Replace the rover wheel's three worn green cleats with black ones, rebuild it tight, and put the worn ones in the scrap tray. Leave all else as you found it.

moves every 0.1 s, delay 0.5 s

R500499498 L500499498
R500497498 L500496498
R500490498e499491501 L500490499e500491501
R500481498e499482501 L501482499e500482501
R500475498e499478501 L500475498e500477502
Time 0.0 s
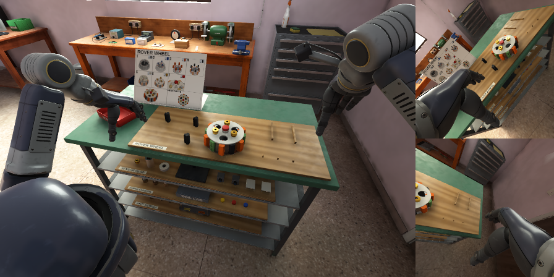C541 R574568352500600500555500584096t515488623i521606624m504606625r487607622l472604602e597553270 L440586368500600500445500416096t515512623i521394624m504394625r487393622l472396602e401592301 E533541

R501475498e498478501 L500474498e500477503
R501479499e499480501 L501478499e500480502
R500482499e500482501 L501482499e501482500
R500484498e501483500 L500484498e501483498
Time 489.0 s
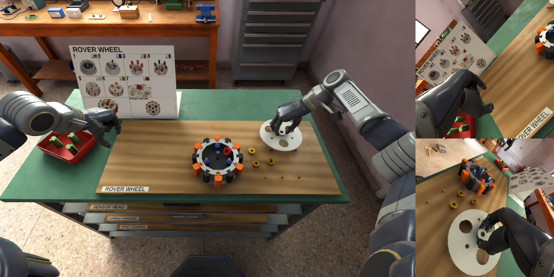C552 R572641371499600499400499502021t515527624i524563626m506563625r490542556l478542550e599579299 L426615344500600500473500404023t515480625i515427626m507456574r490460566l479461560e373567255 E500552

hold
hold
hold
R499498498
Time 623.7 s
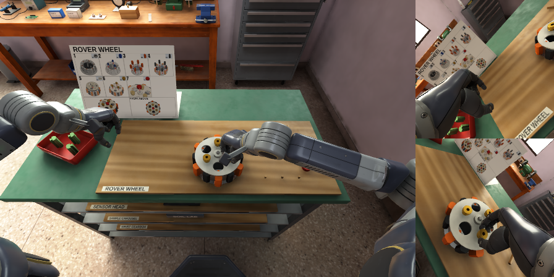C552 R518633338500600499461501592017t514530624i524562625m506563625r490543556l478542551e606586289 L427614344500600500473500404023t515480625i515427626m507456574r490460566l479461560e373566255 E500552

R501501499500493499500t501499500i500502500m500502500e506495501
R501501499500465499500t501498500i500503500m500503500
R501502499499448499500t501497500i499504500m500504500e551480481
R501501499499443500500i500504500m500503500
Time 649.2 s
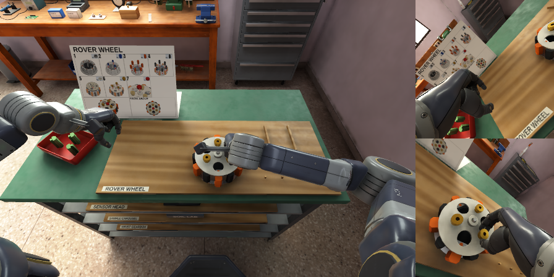C552 R518635338500600500505500600017t508530623i525561625m506564626r490543556l478542551e594594296 L427615344500600500473500404023t515480625i515427626m507456574r490460566l479461560e373567255 E500552

Rt505497501i499505501r500499504l500499503
R500497499t505499501m500500499r501497504l501499506
R500490499r500498505l501499504
R506485499500499500500t502498500i500503500m500502500r500499505l501499504
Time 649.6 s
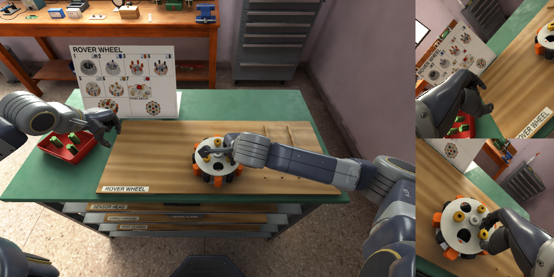C552 R518635338500600500495500600024t508527624i525564625m506567626r490543556l478541551e597592295 L427615344500600500473500404023t515480625i515427626m507456574r490460566l479461560e373567255 E500552

R518484499500496500500m500503500
R533487500500492500500t501498500r500500502
R549494500500488500500r500500501l500500501e544485456
R558503500500486500500r500500501e546483443
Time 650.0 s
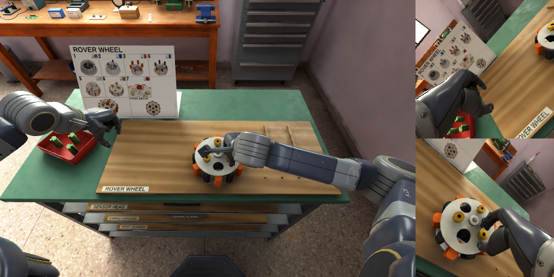C552 R518634338500600500495500600033t513523625i524570626m506571625r490540561l478540556e597592295 L427615344500600500473500404023t515480625i515427626m507456574r490460566l479461560e373567255 E500552

R560510500500486500500e537484440
R559514500500487500500e528483443
R558516500500486500500
R557516501500486500500
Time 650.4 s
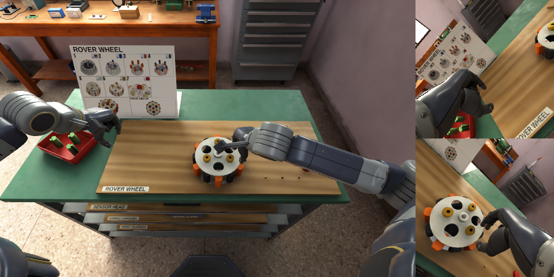C552 R528628339500600500486500599037t515521624i524573626m506573625r490540565l479539559e604589289 L427615344500600500473500404023t515480625i515427626m507456574r490460566l479461560e373567255 E500552

R558516501500486500500
R557516501500486500500
R552514500500487500500
R542511500500490501500
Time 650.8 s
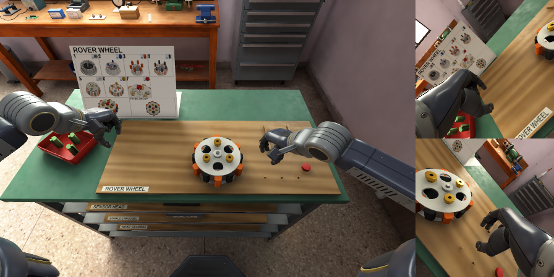C552 R554633339500600499465501594038t515520625i524573626m506573625r490540566l478539560e621581264 L426615344500600500473500404023t515480625i515427626m506456574r490460566l479461560e373567255 E500552

R528507500500493500500
R515504499500495499500
R506502499
hold
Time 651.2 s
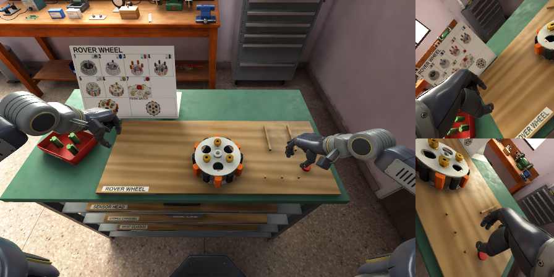C552 R580641340500600499447501585038t515520625i524573626m506573625r490540566l478539560e625575250 L426615345500600500473500404023t515480625i515427626m506456574r490460566l479461560e373567256 E500552

hold
hold
hold
hold
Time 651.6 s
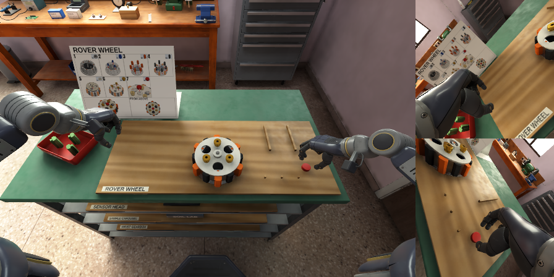C552 R591644340500600499439501579038t515520625i524573626m506573625r490540566l478539560e624579246 L426615345500600500473500404023t515480625i515427626m507456574r490460566l479461560e373567256 E500552

R499499499
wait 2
R500504498t500501500i500499500m500499500
R499510498
R499514499
R499515499e498507502
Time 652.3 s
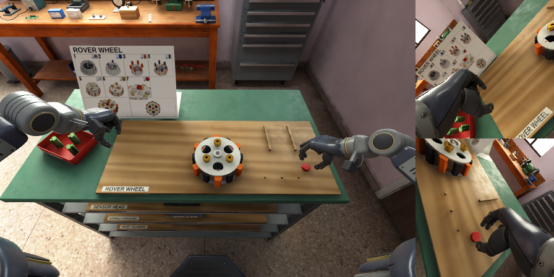C552 R591644340500600499439501579038t515520625i524573626m506573625r490540566l478539560e624579247 L426615345500600500473500404023t515480625i515427626m507456574r490460566l479461560e373567256 E500552

R500513499e498506501
R500509499t500505500i500495500m500496500e498505501
R500505499t500506500i500494500m500495500e499503501
R500502499i500494500e500501501
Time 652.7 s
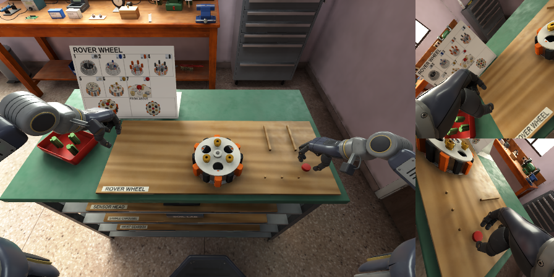C552 R590647340500600499439501579036t515521625i524572626m506573625r490540566l478539560e623581246 L426615345500600500473500404023t515480625i515427626m507456574r490460566l479461560e373567256 E500552

R500502498500500500500t500505500i499494500m500495500e500501501
Rt500505500i499493500m500495500e499502501
Rt500501499i500493499m500500501
Rt501506498i500496499m500498499
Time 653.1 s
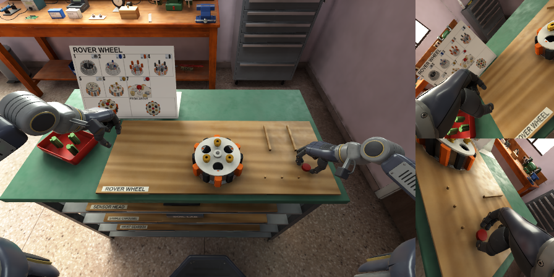C552 R590652340500600499439501579032t515523625i524570626m506570625r490540566l478539560e622583247 L426615345500600500473500404023t515480625i515427626m507456574r490460566l479461560e373567256 E500552

Rt502515496i499493498m500495498r500500498l501500498
Rt502523493i498491497m500491496r500500497
R501502498t502523493i498489496m500490496l501500497
Ri498488496r500500497l501500497
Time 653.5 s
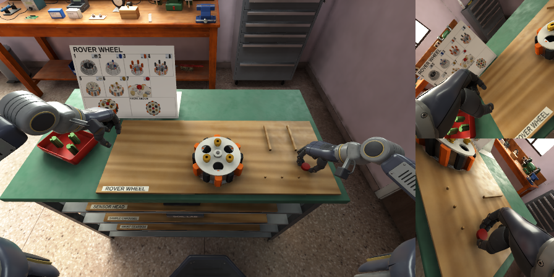C552 R590651340500600500439500579025t515526625i524565626m506566626r490540566l478539560e623584247 L427615345500600500473500404023t515480625i515427626m507456574r490460566l479461560e373567256 E500552

R501501499m499489496r500500497
R501494498l501500498
R501484498r500500497l500500498
R500469499e506482500
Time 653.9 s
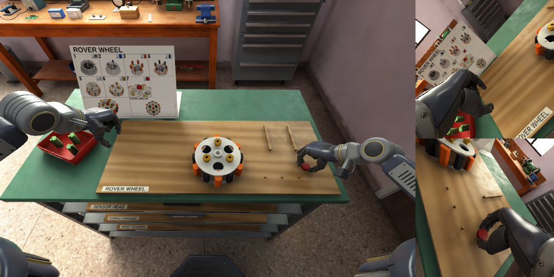C552 R590652340500600500439500579022t515528624i524565626m506566625r490540564l479539558e622584247 L427615345500600500473500404023t515480625i515427626m507456574r490460566l479461560e373567256 E500552

R498457499m500490496r500501497l500500498e508474500
R493455499e507474501
R484461500l500501498e505478505
R467475501e503483512
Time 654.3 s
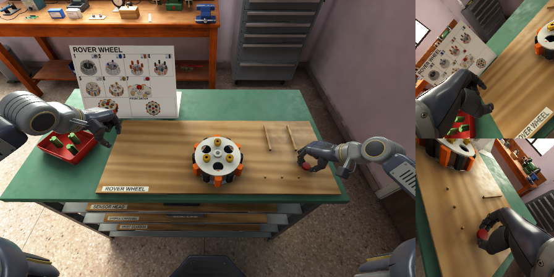C552 R590650339500600499439501579022t515528624i524564625m506565625r490540561l479539555e622583246 L426615345500600500473500404023t515480625i515427626m507456574r490460566l479461560e373567255 E500552

R450489502r500501499e501487522
R441496503e498491532
R438499503r499501499l500501499e495494538
R438500502e492497541
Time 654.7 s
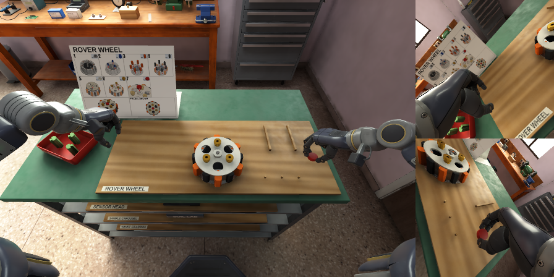C552 R588632340500600500439500579022t515528624i524564625m506565625r490541558l479539553e625574246 L426615345500600500473500404023t515480625i515427626m507456574r490460566l479461560e373566256 E500552

R438499501e487501545
R438499502r500502499l500501500e483503548
R438499502e477505550
R438499502e470510550
